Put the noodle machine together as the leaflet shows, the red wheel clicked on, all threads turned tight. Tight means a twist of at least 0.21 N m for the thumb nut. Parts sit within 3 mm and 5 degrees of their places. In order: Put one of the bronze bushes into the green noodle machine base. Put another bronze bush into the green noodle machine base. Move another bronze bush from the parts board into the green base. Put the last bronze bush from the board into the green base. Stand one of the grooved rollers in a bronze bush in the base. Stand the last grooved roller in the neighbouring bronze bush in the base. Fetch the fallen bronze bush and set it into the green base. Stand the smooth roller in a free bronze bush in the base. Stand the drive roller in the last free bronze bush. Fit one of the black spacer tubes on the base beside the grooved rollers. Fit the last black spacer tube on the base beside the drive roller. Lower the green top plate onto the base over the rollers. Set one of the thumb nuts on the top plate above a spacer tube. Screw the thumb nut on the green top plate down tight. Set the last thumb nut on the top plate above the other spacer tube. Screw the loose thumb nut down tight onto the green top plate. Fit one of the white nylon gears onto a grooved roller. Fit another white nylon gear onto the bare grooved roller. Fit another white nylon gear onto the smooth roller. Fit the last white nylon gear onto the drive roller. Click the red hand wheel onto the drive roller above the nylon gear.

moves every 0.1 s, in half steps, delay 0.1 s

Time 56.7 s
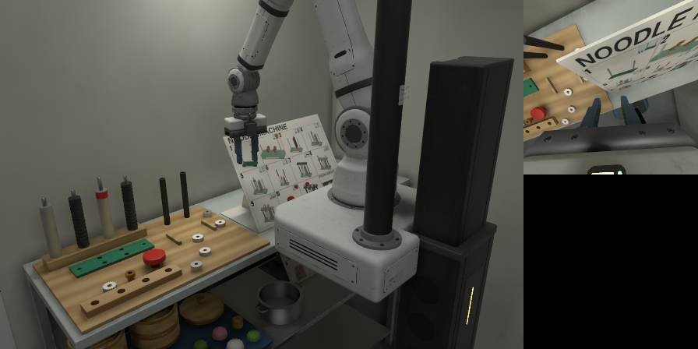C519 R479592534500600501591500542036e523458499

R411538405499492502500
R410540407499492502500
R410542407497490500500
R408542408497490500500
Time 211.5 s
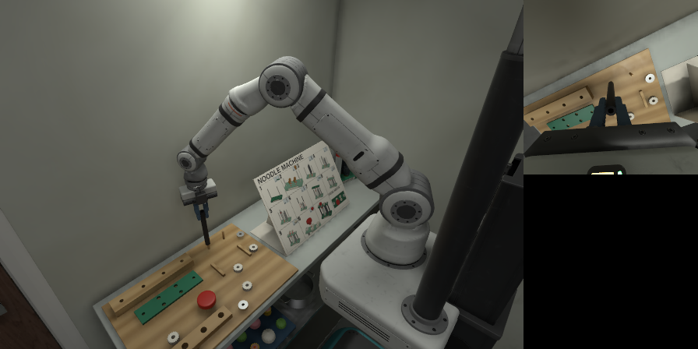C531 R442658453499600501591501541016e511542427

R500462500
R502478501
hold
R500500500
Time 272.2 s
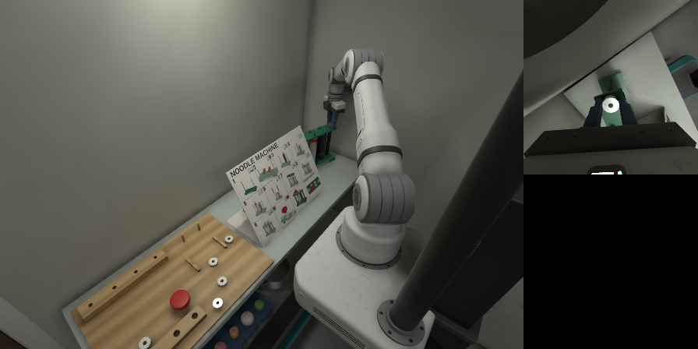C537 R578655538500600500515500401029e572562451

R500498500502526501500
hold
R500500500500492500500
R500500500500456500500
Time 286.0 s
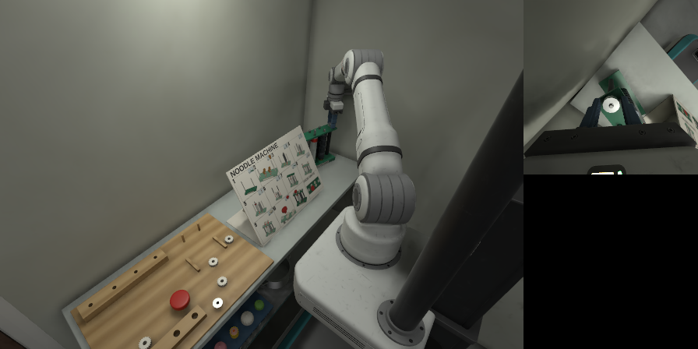C537 R578655539500600500524501403037e572562452

R500500500500392500500
R500498500500392500500
R500500500500392500500
R500500500501392498500
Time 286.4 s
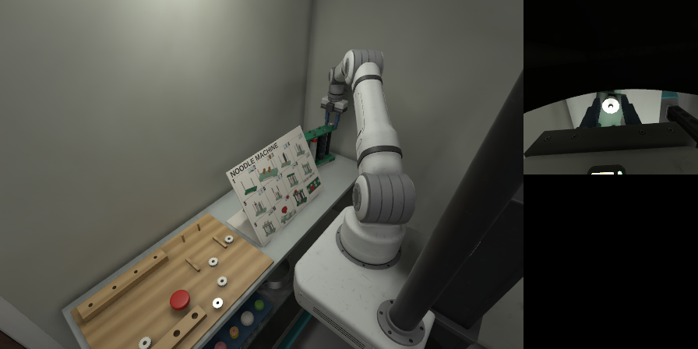C537 R578655539499600501590501457037e572562452

R500500500501400498463
R500498500500436500500
hold
R503500499498496499500
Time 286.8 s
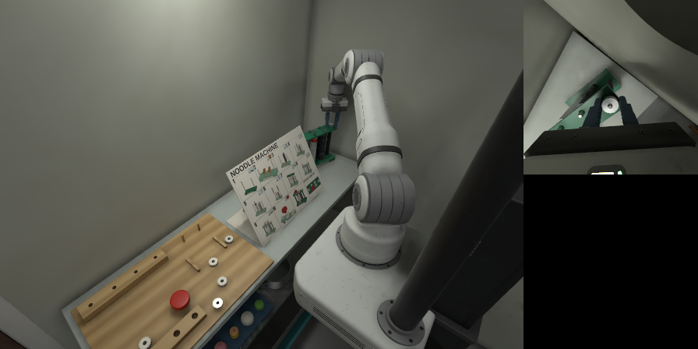C537 R578655539499600501600501503027e572562452

R503500499500506500500
R503500499500544500500
R503500499500584500500
R503500499500606500500
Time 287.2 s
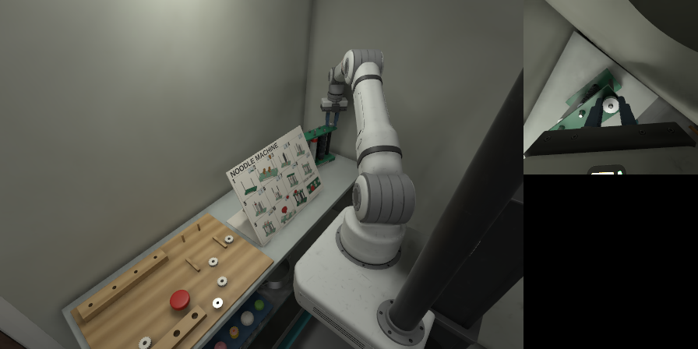C537 R578655539499600501599501484027e572562452

R503500499500610500500
R501500498500608500500
R500500500499608502500
R500500500499608502500
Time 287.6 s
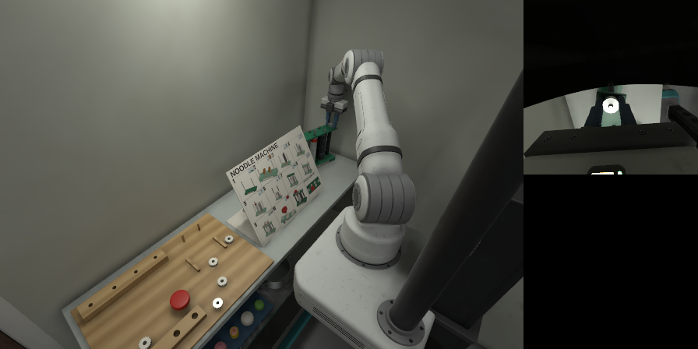C537 R578656539500600501550500413027e572562452

R500500500502600501510
R499500502502564501500
R499500502500526500500
hold
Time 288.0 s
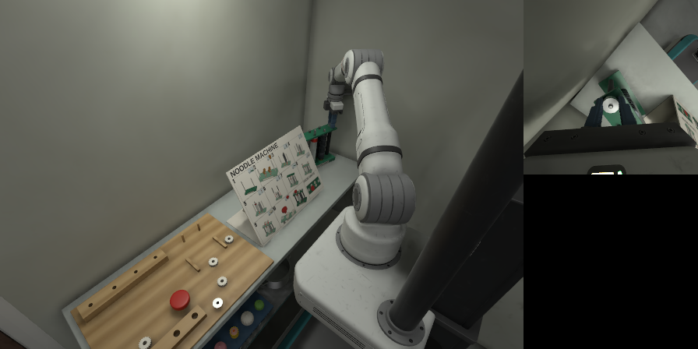C537 R578656539500600501504501400034e572562452

R500500500500492500500
R500498500502456501500
R500498500500416500500
R500500500500396500500
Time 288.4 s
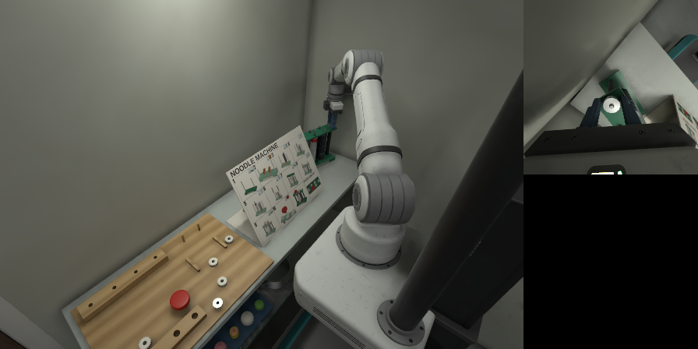C537 R578655539500600501533501406037e572562452

R500500500500392500500
R500500500500392500500
R500498500500392500500
R500500500498392499500
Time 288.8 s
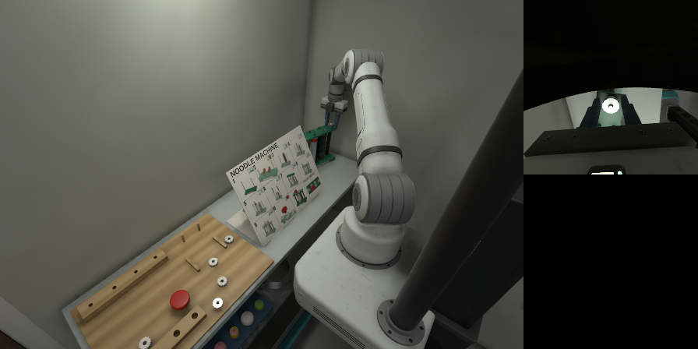C537 R578655539499600501585501448037e572562452

R500500500499400497463
R500500500500436500500
R500498500500474500500
hold
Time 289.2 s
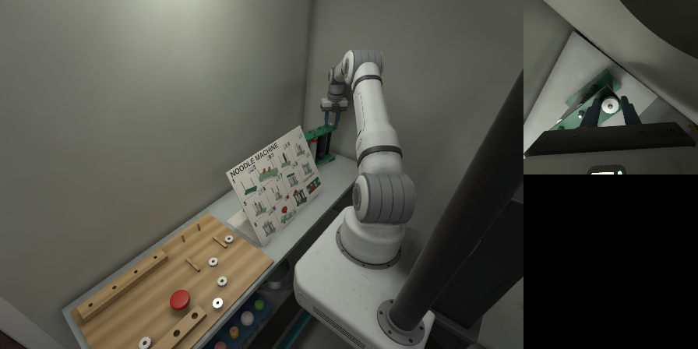C537 R578655539499600501600501503031e572562452

R503500499
hold
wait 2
R503500499500544500500
R503500499500588500500
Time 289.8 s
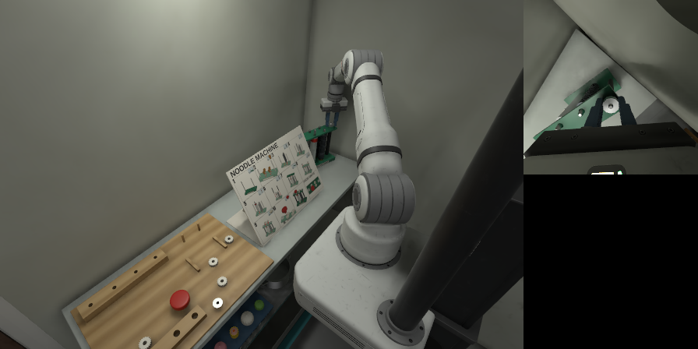C537 R578655539500600501600500502027e572562452

R503500499500608500500
R503500499500610500500
R501500498502608501500
R500500500502608501500
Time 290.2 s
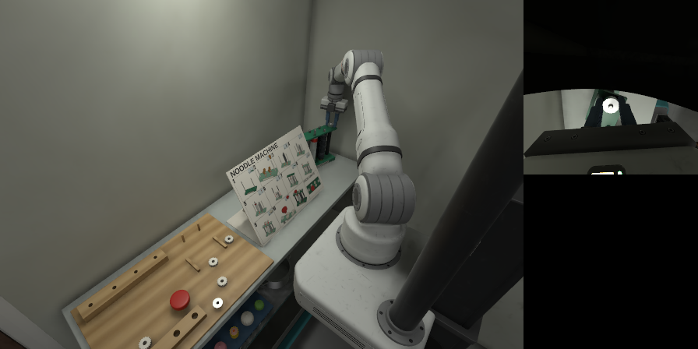C537 R578656539500600500573500431027e572562452

R500500500502608501500
R500500500502602501510
R499500502502564501500
R499500502502524501500
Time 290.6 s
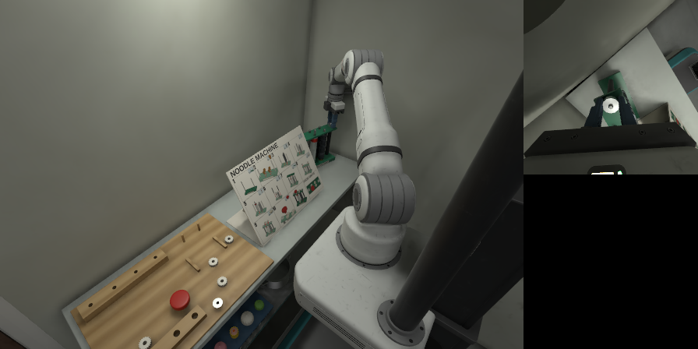C537 R578656539500600500508500400033e572562452

hold
R500500500500494500500
R500500500500456500500
R500500500500416500500
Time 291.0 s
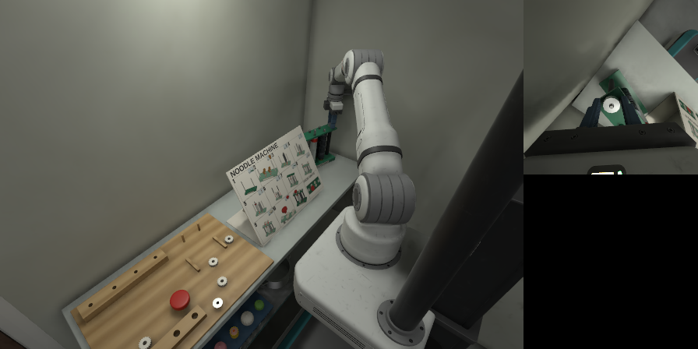C537 R578656539500600501516501401037e572562452

R500498500500396500500
R500498500500392500500
R500500500500392500500
R500500500501392498500
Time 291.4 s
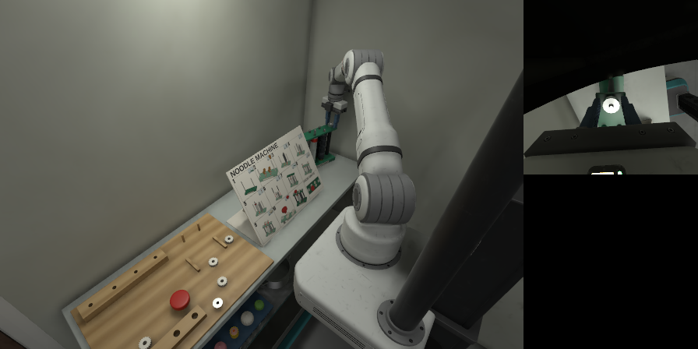C537 R578656539499600501574501433037e572562452

R500500500501392498500
R500500500498400499463
R500500500498436499500
hold
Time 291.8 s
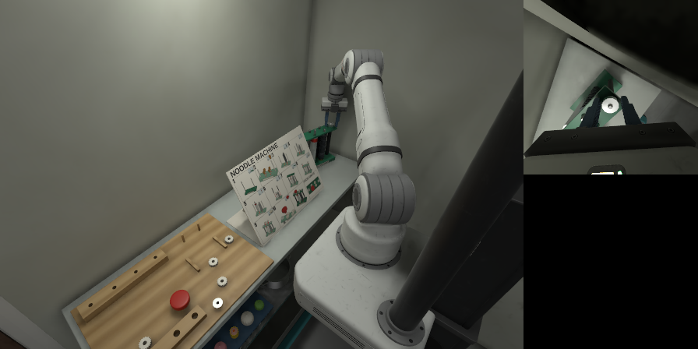C537 R578656539500600500600500499035e572563452

R501498498500496500500
hold
hold
R503498499500508500500
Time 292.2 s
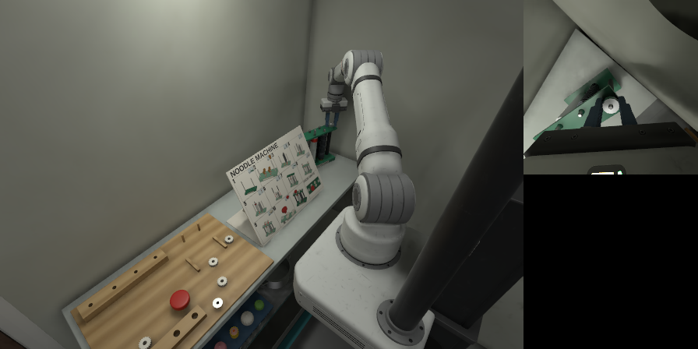C537 R578656539500600500600500504028e572563452

R503498499500544500500
R503498499500584500500
R503498499502606501500
R503498499502608501500
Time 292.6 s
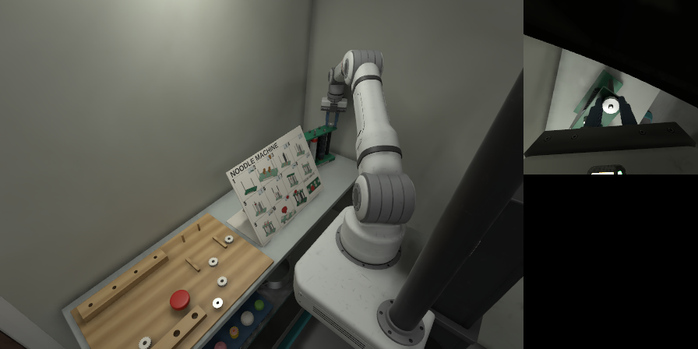C537 R578656539500600500590500455028e572563452

R501498498502608501500
R500498500502608501500
R500498500502608501500
R500500500502602501510
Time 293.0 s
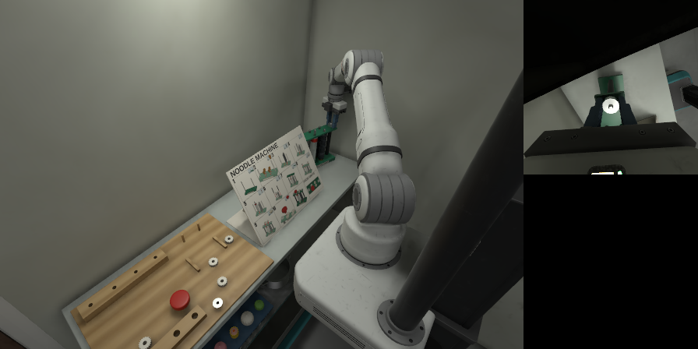C537 R579656539500600500532500405028e572563452

R499498502502564501509
R499498502502524501500
hold
R500500500500494500500
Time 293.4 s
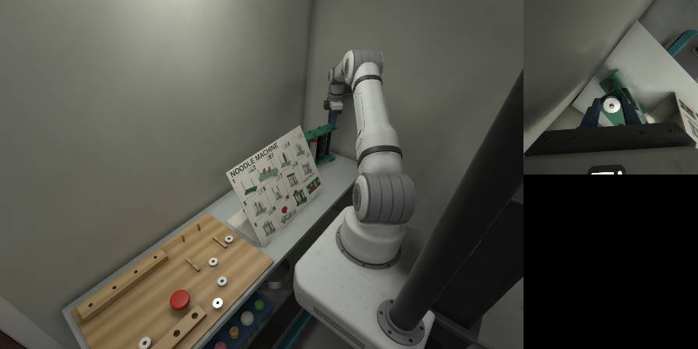C537 R578656539500600501504501400037e572562452

R500500500500456500500
R500502500500416500500
R500500500500396500500
R500500500500392500500
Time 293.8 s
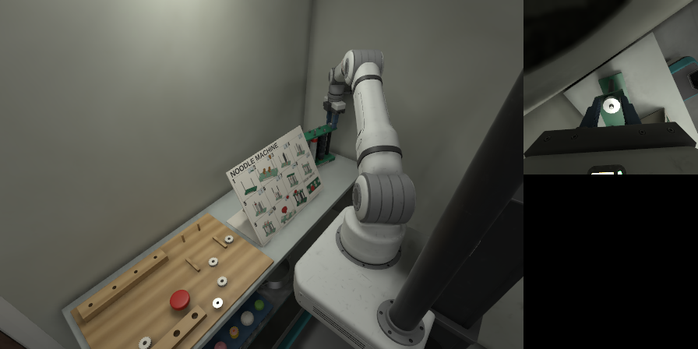C537 R578656539500600501551501414037e572562452

R500500500500392500500
R500500500500392500500
R500498500501392498500
R500498500501400498463
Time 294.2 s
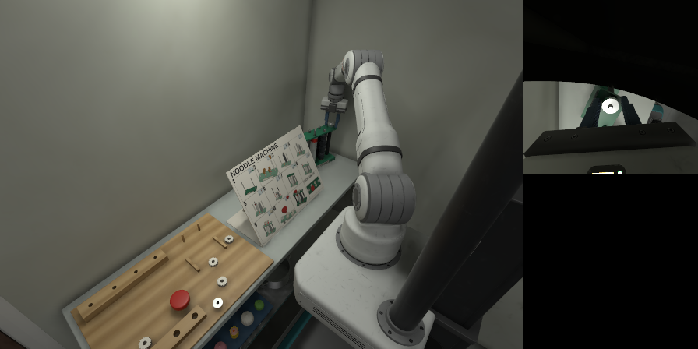C537 R578656539499600501597501475037e572562452

R500500500498436499500
R500500500
R500500500500496500500
hold
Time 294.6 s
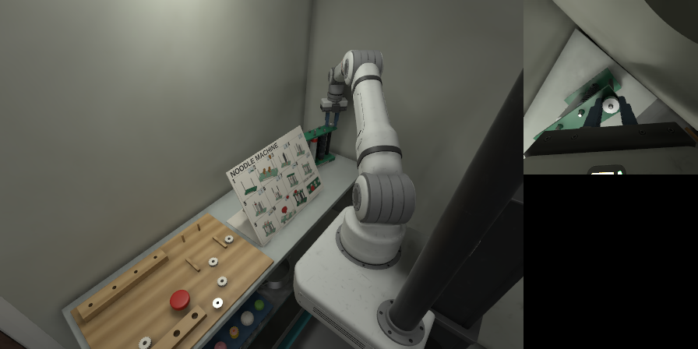C537 R578656539499600501600501504028e572563452

hold
R503500499500508500500
R503500499500544500500
R503500499500584500500
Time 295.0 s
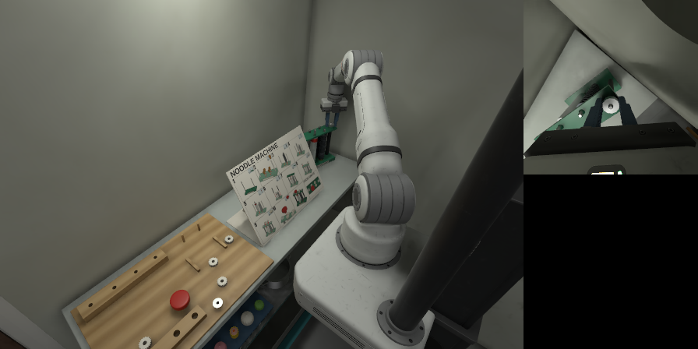C537 R578656539500600501600500492028e572563452

R503500499500604500500
R503500499500608500500
R503500499500608500500
R500500500502600501510
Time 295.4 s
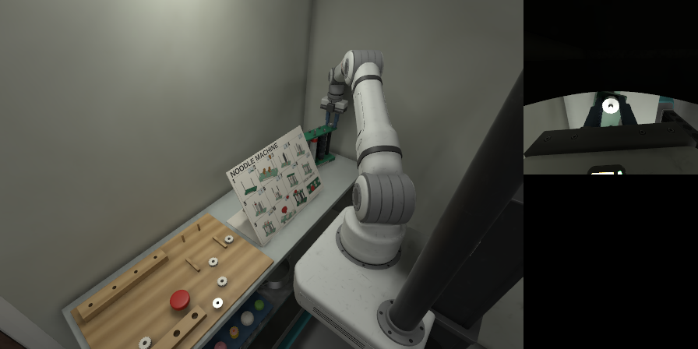C537 R578656539500600500566500425028e572563452

R500500500502564501509
R500500500500526500500
hold
R500500500500494500500
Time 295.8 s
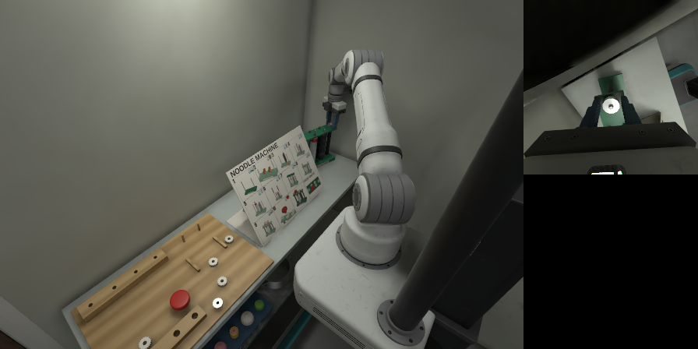C537 R578656539500600501541501409037e572562452

R500500500500460500500
R500498500500424500500
R500498500500408500500
R500500500500404500500
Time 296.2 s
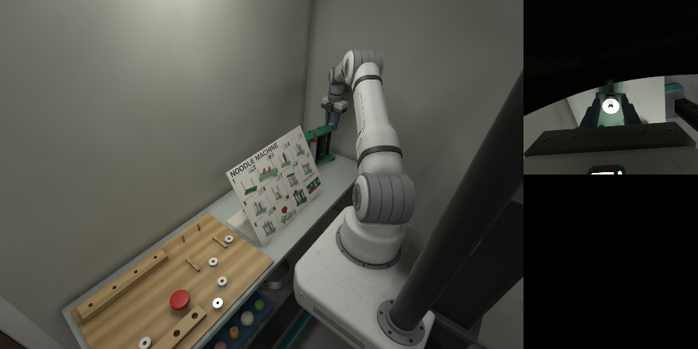C537 R578656539500600501582501443037e572562452

R500500500500404500500
R500500500500410500463
R500500500500444500500
R500500500500478500500
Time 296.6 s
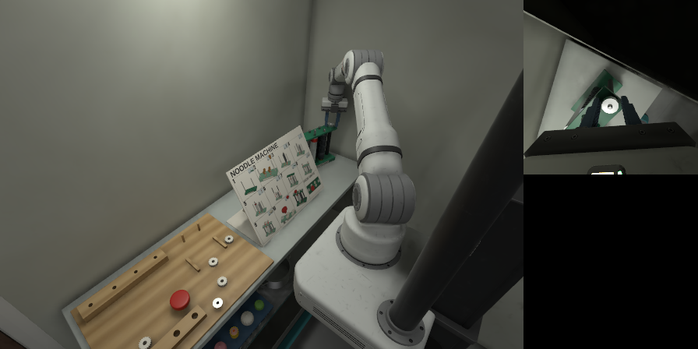C537 R578656539499600501599501489031e572562452

hold
hold
hold
R503500499501504498500
R503500499501512498500
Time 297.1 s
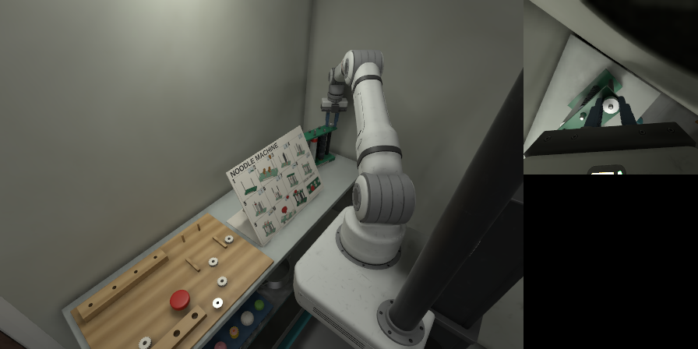C537 R578656539499600501600501491027e572562452

R503500499500518500500
R503500499498514499500
hold
hold
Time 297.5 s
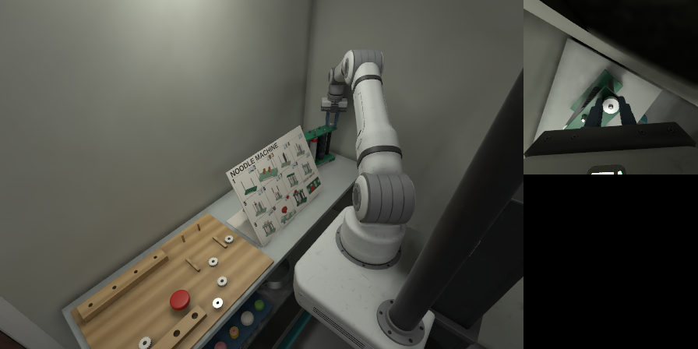C537 R578656539499600501599501483027e572563452

R503500499500514500500
R503500499500524500500
R503500499500528500500
R503500499500528500500
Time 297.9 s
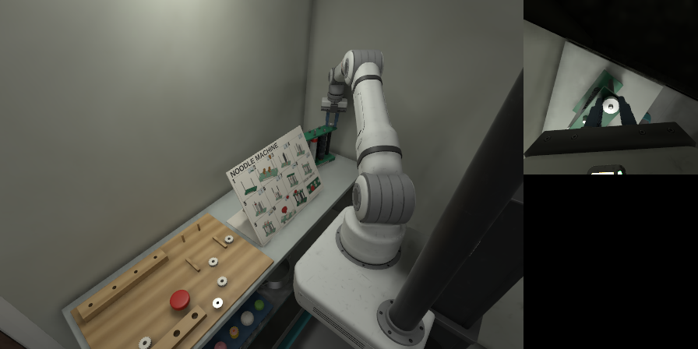C537 R578656539499600501596501474027e572562452

R503500499500530500500
R503500499500530500500
R503500499500522500500
R500500500500496500500
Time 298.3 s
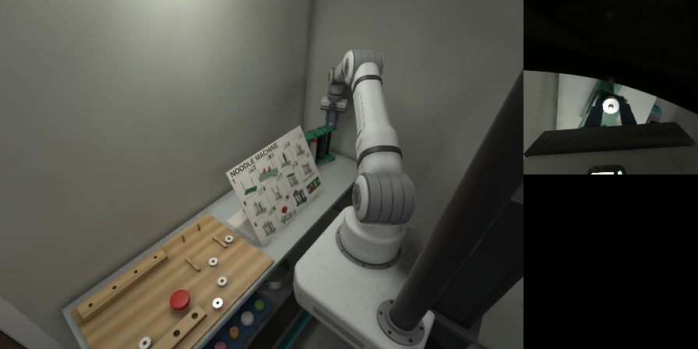C537 R578656539500600501590501456027e572562452

hold
hold
hold
hold
R500500500500506500500
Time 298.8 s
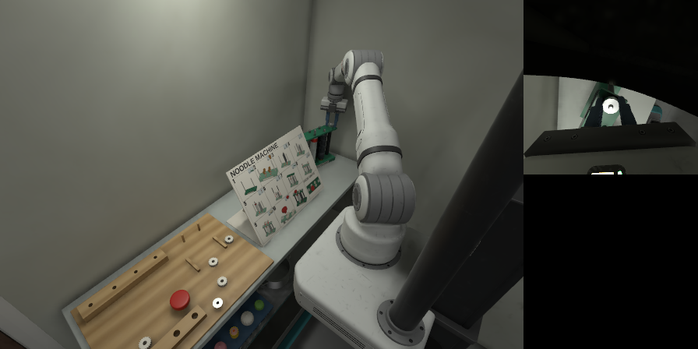C537 R578656539499600501591501459027e572563452

R501500498500514500500
R500500500500514500500
hold
hold
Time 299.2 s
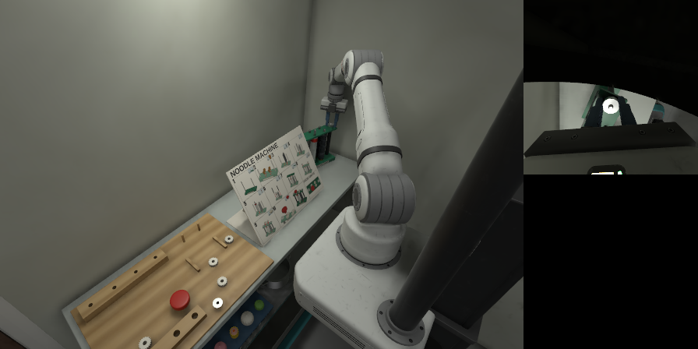C537 R578656539500600501589501455027e572563452

R500500500500504500511
hold
hold
hold
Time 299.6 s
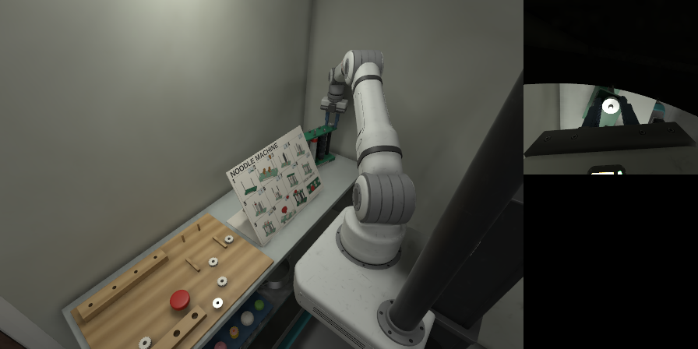C537 R578656539500600501588501453038e572563452

R501494498
R501474498500498500500
R497452496
R488440480500498500500
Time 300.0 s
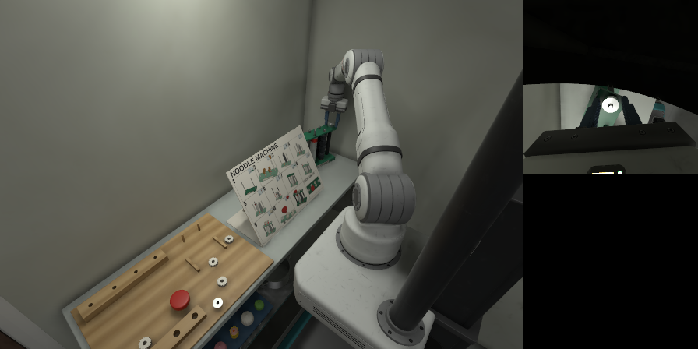C537 R578651539500600501589501454038e572560450

R474442459
R457452429
R442464405
R434474391
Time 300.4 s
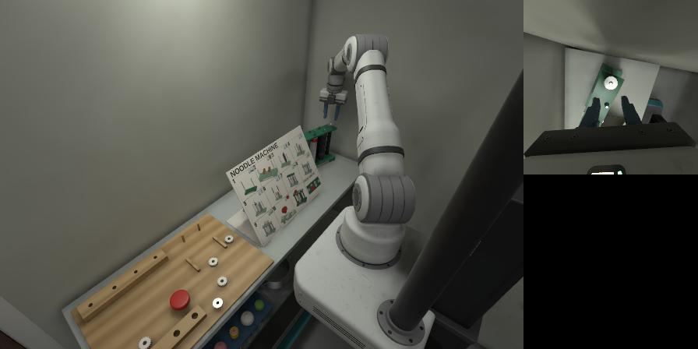C537 R572642528500600501589501454038e568543439

R429478387500498500504
R430482385
R431484383497500501500
R430490385
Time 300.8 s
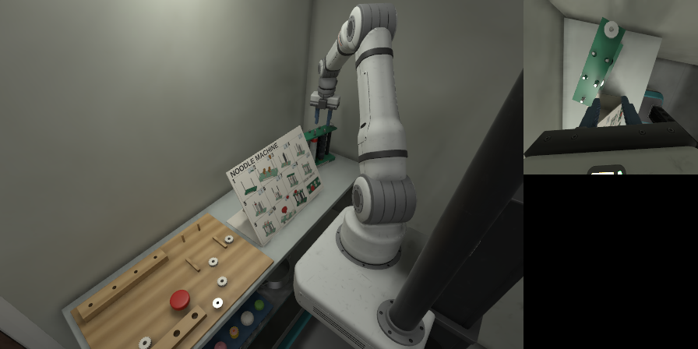C537 R555637501500600501589501455042e561527422

R429498387
R429510387
R430522385
R431532388
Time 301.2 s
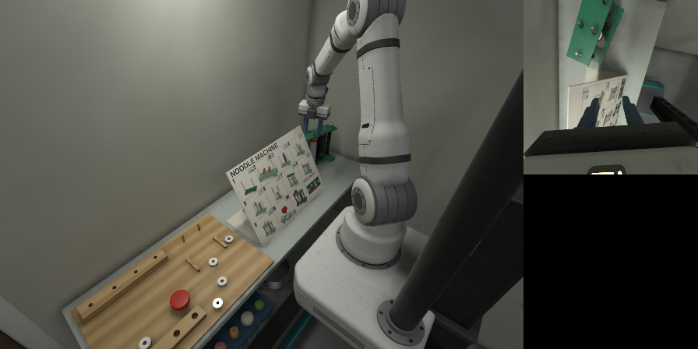C537 R542638480500600501589501455042e555519407

R432538390
R432542390
R434542391499498502500
R434542391
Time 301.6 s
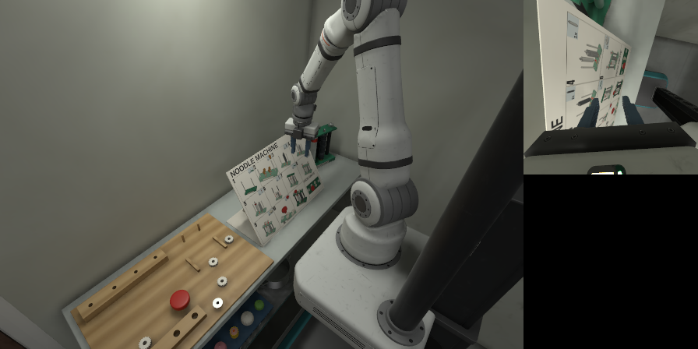C537 R528646457500600501589500455042e550516399

R434542391
R431542392
R431542392
R431542392
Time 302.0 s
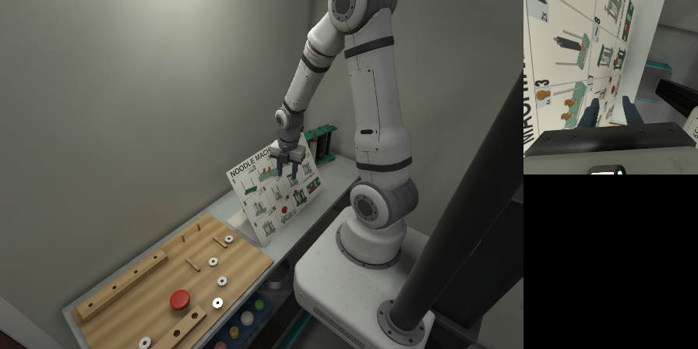C537 R514655434500600501589500455042e541516394

R431542392
R432542390
R432542390
R431542392
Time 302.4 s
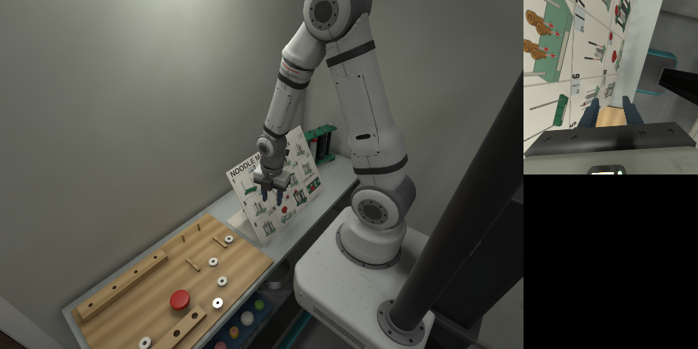C537 R500664411500600501589500455042e527519388

R429542391
R429542391
R429542391
R429542391
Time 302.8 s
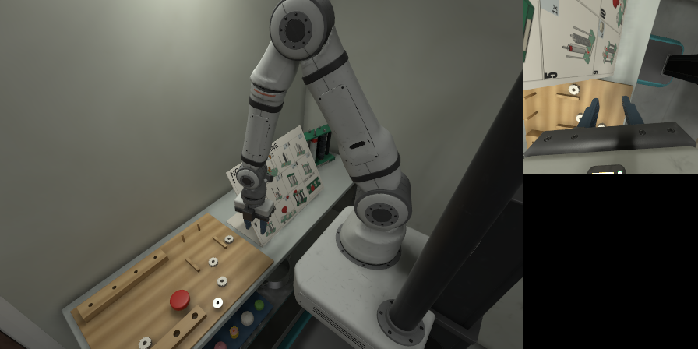C537 R486672388500600501589500455042e510525377

R427544390
R428544389
R429542391
R436538400
